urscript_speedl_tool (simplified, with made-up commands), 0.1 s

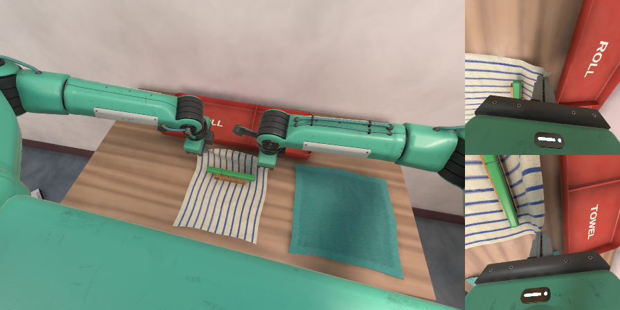R 106 597 389, 5 97 22, 22 -23 95, 2. L -95 599 436, 6 98 21, 24 -22 95, 2. Base. Head 14 55. Camera 673, 0 83 56, 100 0 0

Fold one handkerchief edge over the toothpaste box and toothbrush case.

right: speedl(in_tool([0.008, -0.165, -0.071, -0.53, 0.01, 0.00]), a=5)
right: rq_move(253)
left: speedl(in_tool([-0.006, -0.161, -0.071, -0.59, 0.02, -0.01]), a=5)
left: rq_move(253)
set_base([0.000, 0.000, 0.00])
set_head([0.00, 0.00])
